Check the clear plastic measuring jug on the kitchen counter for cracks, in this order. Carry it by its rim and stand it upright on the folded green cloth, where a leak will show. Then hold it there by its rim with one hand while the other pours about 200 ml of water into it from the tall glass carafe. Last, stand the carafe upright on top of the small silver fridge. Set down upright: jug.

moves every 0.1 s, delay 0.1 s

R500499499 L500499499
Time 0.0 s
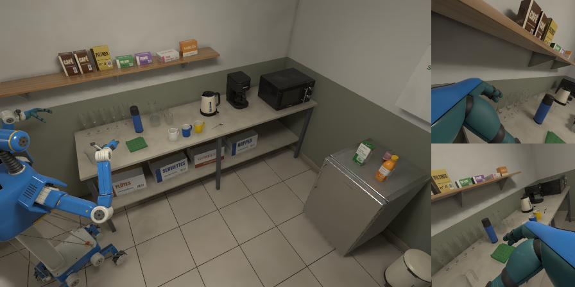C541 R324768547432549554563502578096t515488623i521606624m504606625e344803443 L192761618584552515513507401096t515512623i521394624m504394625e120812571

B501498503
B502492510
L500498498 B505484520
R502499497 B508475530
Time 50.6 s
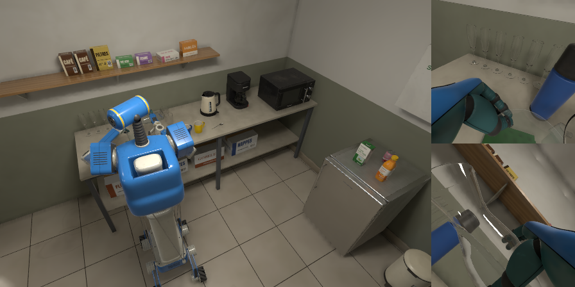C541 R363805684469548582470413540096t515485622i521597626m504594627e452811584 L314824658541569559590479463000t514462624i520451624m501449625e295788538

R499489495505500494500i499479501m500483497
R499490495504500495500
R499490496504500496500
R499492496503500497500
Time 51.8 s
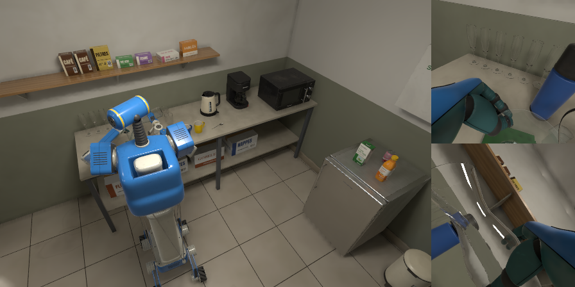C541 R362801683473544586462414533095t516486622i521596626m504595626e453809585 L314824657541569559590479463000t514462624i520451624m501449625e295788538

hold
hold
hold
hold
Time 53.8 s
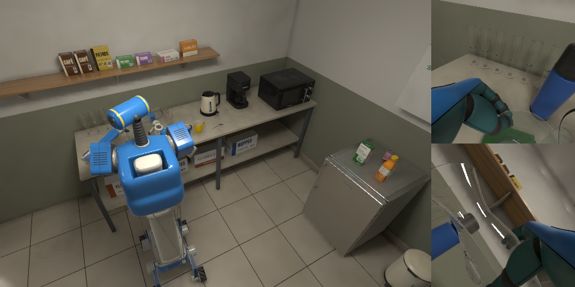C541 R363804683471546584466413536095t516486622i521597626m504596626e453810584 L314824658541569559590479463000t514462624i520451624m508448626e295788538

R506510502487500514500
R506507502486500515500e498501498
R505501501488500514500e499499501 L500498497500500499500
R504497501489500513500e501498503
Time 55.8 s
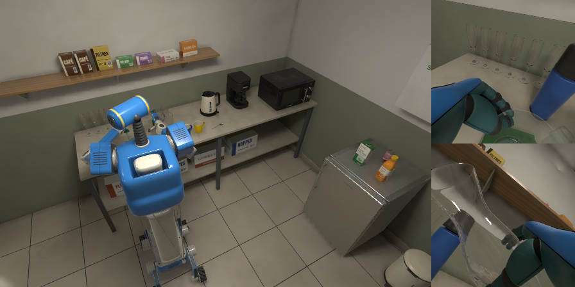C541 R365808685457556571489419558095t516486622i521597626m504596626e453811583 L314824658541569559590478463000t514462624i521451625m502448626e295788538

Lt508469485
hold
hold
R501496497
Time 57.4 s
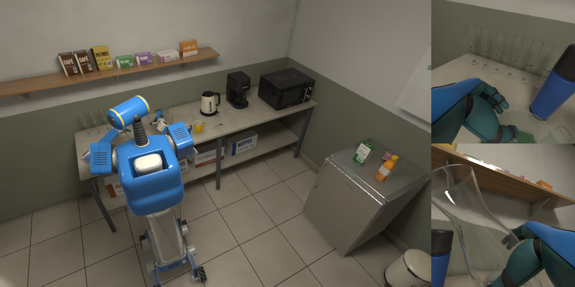C541 R374802680439554558527445579095t515487622i520597626m503596626e456814577 L314822657541569559590478463035t515478624i522429625m504429625e295788537

R530491471495513515500e495520463 L497467484t500499500
R533492467496515514500e493520458 L496466475501502501500
R535493465496516513500e498517461 L493472462502504502500
R535492464497517513500e502512465 L490479450503505502500
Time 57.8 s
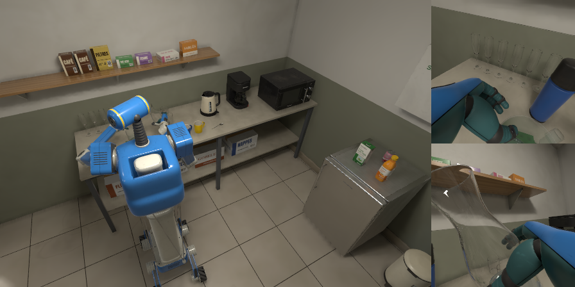C541 R386800670440546566551458575095t514487623i520597626m503596626e455822562 L312811649542569559590479461034t515478624i522429625m504429625e288785531

R535492464497517513500e507508470 L488483443504506502500
R534492465497517513500t503538505i500478502e511505476 L488485440504507502500
R535493465496517512500e514504480 L488486439504507503500
R535493465496516512500e513503480 L488486439505507503500e475482437
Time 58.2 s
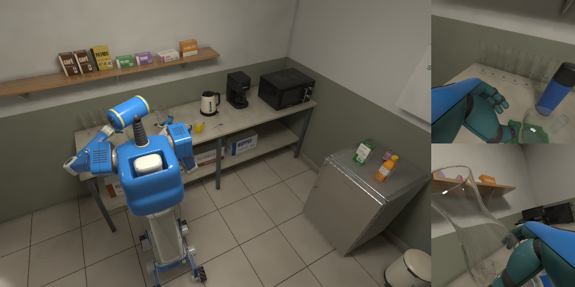C541 R400798657449540576572472563095t514487623i520597626m503597626e459824552 L308806627544568559587485453034t515477624i522429625m504429625e277783510

R536494465496516513500e511503480 L488487439504507503500
R535493466497516513500t504537505e505503478 L488487439504507502500
R534493466497517513500e505502481 L488486438504507502500
R531493469497515511500e505500485 L488486438505507503500
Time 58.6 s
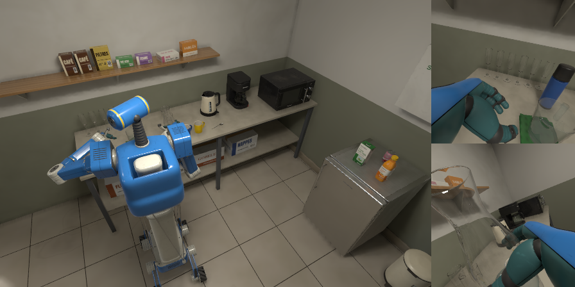C541 R414796645459536584587489548095t514487623i520597626m503597626e462826543 L303801604547566559583491445034t515477624i522429625m504429625e270773484

R525494475497512509500e504500489 L488486438505507503500
R517496484498508506500t505537505 L490488444504507503500
R508497492 L493490457502506502500
R503498497 L494492467502505501500e509450471
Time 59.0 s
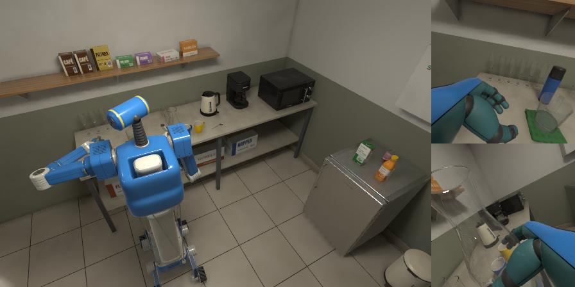C541 R421795639466535587593499537095t514487623i520597626m503597626e463826539 L299797583549565558578497438034t515477624i522429625m504429625e271751461

L495493472502504501500e511463475
L497494474502503501500e512475476
L497494477501502501500e511487477
L498495483
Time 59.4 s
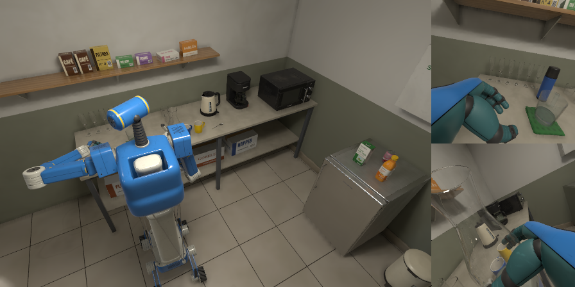C541 R421795639466535587593499537094t515487623i520597626m503597626e463825539 L298795574551564558575499434034t515477624i522429625m504429625e276740452

hold
hold
Rt505537505i499477502
hold
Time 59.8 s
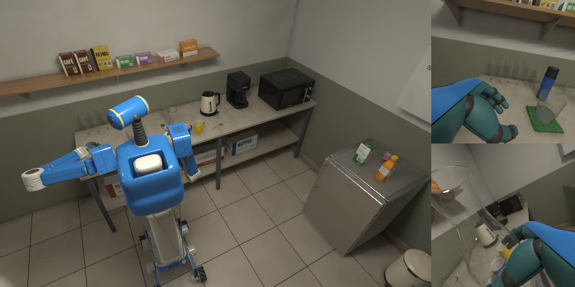C541 R421795639466535587593499537095t515487623i520597626m503597626e464825539 L297794572551564557575499434034t515477624i522429625m504429625e277740450

hold
hold
L503499498
L503500499
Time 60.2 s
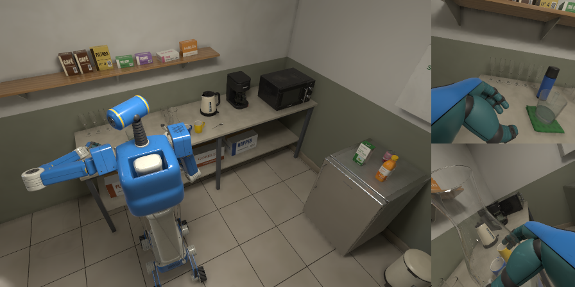C541 R421795639466535587593499537095t516487623i520597626m503596626e463825539 L297795572551564557575499434034t515477624i522429625m504429625e277740450

hold
hold
hold
hold
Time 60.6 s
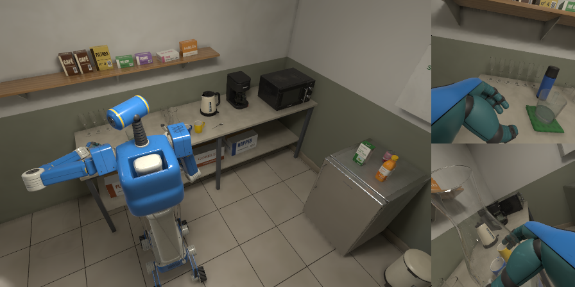C541 R421795639466535587593499537095t516487623i520597626m503596626e463825539 L298795572551564557575499434034t515477624i522429625m504429625e276740450

B501499498
B503494491
B506487481
B509480470
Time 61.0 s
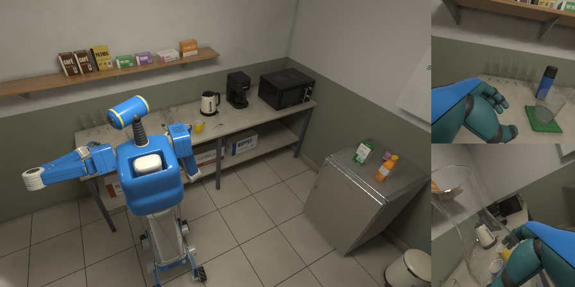C541 R425795639468535588594498535095t516487623i520597626m503596626e466825539 L300795576553564556574499432034t515477624i522429625m504429625e277740456

L506497503500501501500 B512473460
Rt503536505 B515465450
B518459441
B520455433
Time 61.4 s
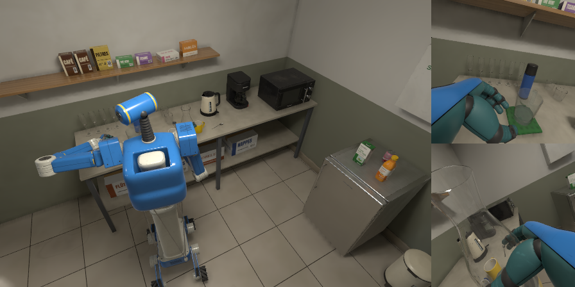C541 R456795647481535592598498521095t516487623i520597626m503596626e483825541 L323795601560564548563500422034t515477624i522429625m504429625e283740485

B521451426
B522447421
B523445418
B523443416
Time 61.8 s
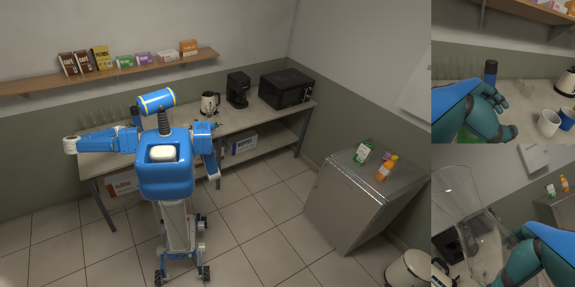C541 R504795648501535594600499500095t516487623i520597626m503596626e507825539 L365795633569564534544500410034t515477624i522429625m504429625e300740527

B523442415
Rt502536505i501477502 B523443417
B523445419
B522449424
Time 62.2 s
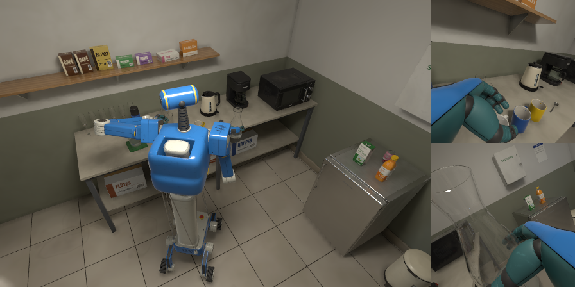C541 R551796640520535591598499479095t515487623i520597626m503596626e527825533 L411795653574564519525500403034t515477624i522429625m504429625e321740560

B520452428
B518458437
B516463445
B514469454
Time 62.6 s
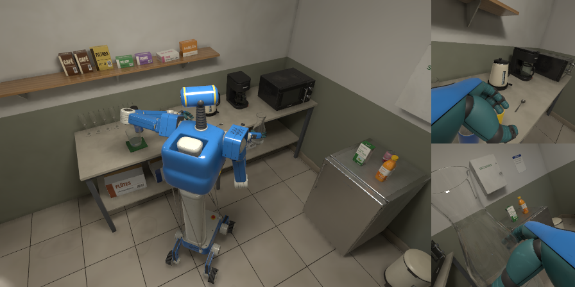C541 R595796620539535585591499458095t514487623i520597626m503597626e551825520 L462795664576565502503500400034t515477624i522429625m504429625e358740595

B511475463
B508483473
B505491485
Rt505536505 B503496494
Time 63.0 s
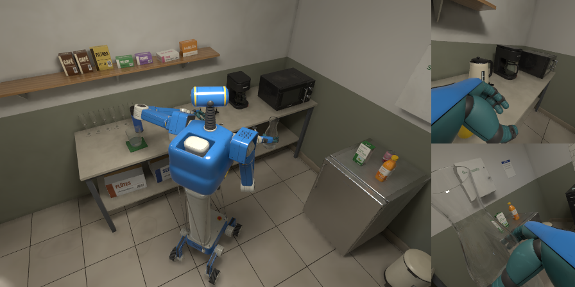C541 R611796610546535581587499451095t514487623i521597626m503597626e558825515 L482795665576565496495500400034t515477624i522429625m504429625e372740605

B506498494
B513496489
B522493481
B530490474
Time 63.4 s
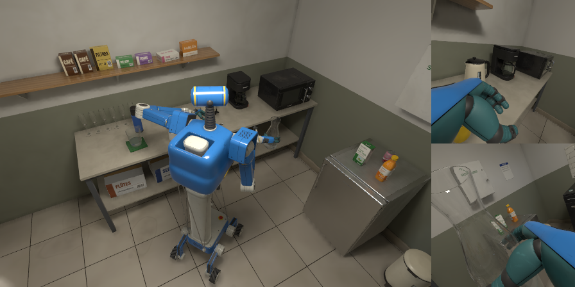C541 R614794610549535580585498448094t515488623i520597626m503597626e561825516 L486795668577564494492500400034t515477624i522429625m504429625e378740613

B537487468
B544485462
B550482456
B555481450
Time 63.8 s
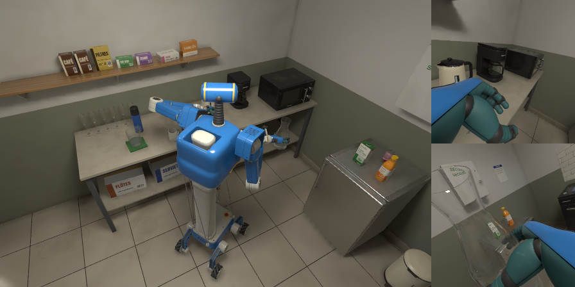C541 R637795609557535574579499439094t515488623i520597626m503597626e573825521 L516795680575564486481500402034t515477624i522429625m504429625e401740636

B559479447
B564478443
B567476440
B569474438
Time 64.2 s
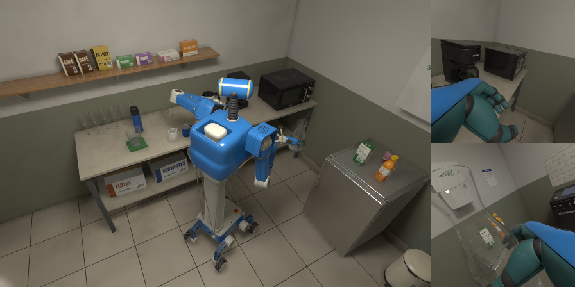C541 R663795603567535565570498429094t515488623i520597626m503597626e585825524 L554795691573564475468500405034t515477624i522429625m504429625e428740659

B570473437
B571474436
B570475437
B569475438
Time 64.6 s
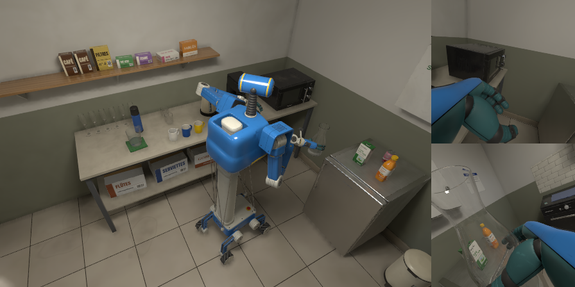C541 R697795590578535552556499417094t515488623i520597626m503597626e606825526 L606795696567564462451500413034t515477624i522429625m504429625e475740688

B566475441
B563477443
B559478447
B554481451
